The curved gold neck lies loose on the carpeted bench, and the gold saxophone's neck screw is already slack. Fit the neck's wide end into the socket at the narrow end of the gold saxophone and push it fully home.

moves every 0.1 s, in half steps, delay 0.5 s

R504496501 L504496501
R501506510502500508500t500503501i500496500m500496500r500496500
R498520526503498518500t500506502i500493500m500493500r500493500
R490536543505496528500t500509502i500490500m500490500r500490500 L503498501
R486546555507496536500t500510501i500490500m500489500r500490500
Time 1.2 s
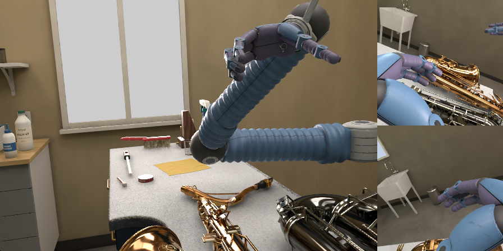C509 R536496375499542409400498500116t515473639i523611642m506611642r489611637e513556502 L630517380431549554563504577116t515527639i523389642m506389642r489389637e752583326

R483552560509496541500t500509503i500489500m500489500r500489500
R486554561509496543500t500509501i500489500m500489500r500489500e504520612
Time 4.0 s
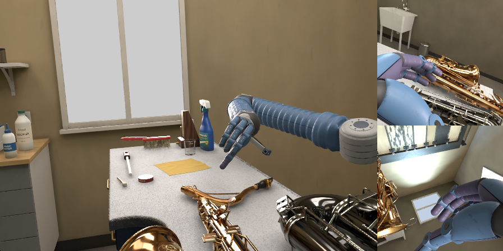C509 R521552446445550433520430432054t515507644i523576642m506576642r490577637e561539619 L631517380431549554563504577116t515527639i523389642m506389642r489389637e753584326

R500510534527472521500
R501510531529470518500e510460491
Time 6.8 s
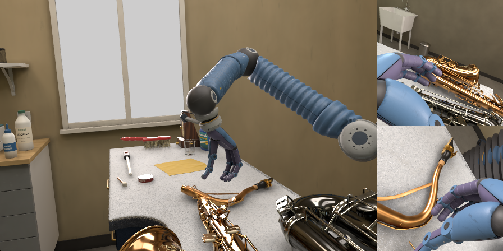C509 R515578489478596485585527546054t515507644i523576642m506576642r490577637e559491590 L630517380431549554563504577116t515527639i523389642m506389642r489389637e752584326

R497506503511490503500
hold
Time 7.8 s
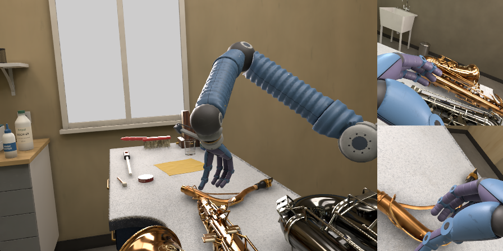C509 R511585492476597507567512573054t515507644i523576642m506576642r490577637e551486573 L631517380431549554563504577116t515527639i523389642m506389642r489389637e752584326

R504538501
R504524501
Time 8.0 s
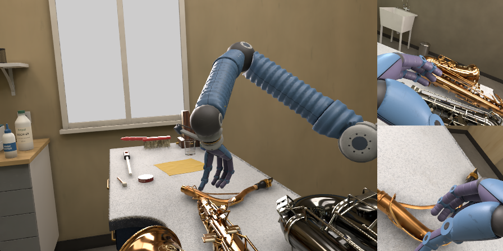C509 R511586492476597507567512573054t515507644i523576642m506576642r490577637e551486573 L631517379431549554563504577116t515527639i523389642m506389642r489389637e752584326

R503510501
hold
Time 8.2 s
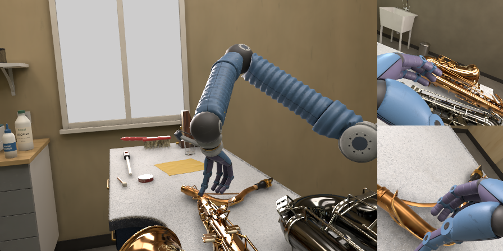C509 R510591493476597507567512573054t515507644i523576642m506576642r490577637e549488573 L630517379431549554563504577116t515527639i523389642m506389642r489389637e752584326

hold
R502504499499502503500m500502502
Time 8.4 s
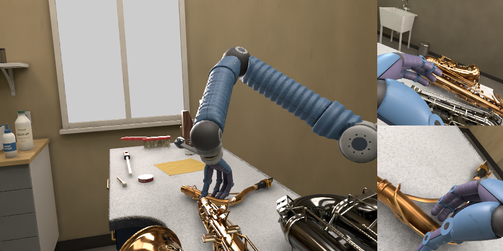C509 R510597493476597507567512573054t515507644i523576642m506576642r490577637e547490572 L630517380431549554563504577116t515527639i523389642m506389642r489389637e752584326

Rt499504500i500496500m500498501r500497501
Rt499505500i500495500m500497501r500496501
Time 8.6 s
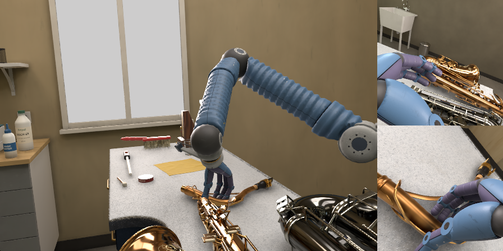C509 R511599493476597507567511573054t515507644i523576642m506575641r490576637e546492572 L631517380431549554563504577116t515527639i523389642m506389642r489389637e752584326

Rt500505500i500495500m499497501
Rt500505500i500495500m499497501r499496500
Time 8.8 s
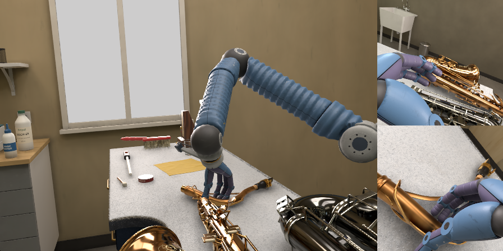C509 R511599493476597507567511573054t515507644i523576642m506575641r490576637e546492572 L631517380431549554563504577116t515527639i523389642m506389642r489389637e752584326

Rt500499500i500495500m500497501r499500500
Ri500495500m500497501
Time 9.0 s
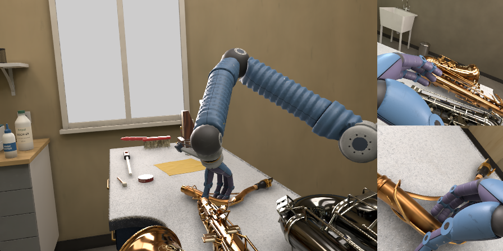C509 R511599493476597507568511573053t515507644i523576642m507575641r490576637e546492572 L631517379431549554563504577116t515527639i523389642m506389642r489389637e752584326

Ri500495500m500497501
Ri500495500m500497501r499501501
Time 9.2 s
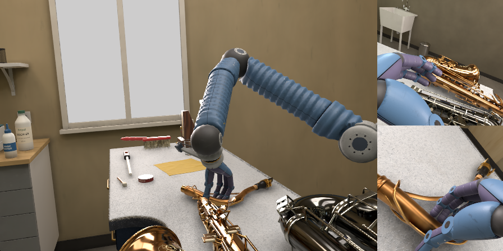C509 R511599493476597507568511573046t515511644i523572642m507573641r490574637e546492572 L631517380431549554563504577116t515527639i523389642m506389642r489389637e752584326

Ri500501500m500497501
Ri500501500m500497501
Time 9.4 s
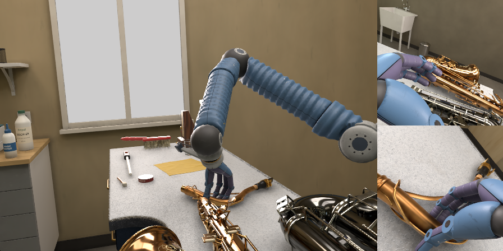C509 R511599493476597507568511573042t515513644i523569642m506571641r490574637e546492572 L631517379431549554563504577116t515527639i523389642m506389642r489389637e752584326

Rm500497501
Rm500496501
